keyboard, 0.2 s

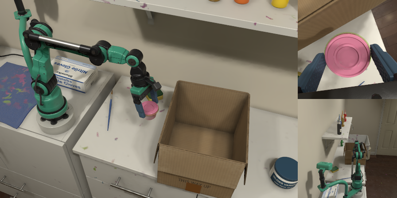R 0 652 609, 22 96 -14, -56 0 -83, 64. Camera 867, 0 71 70, 100 0 0

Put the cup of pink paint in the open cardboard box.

> d21 r38 w1 k1 q2 l2 x4
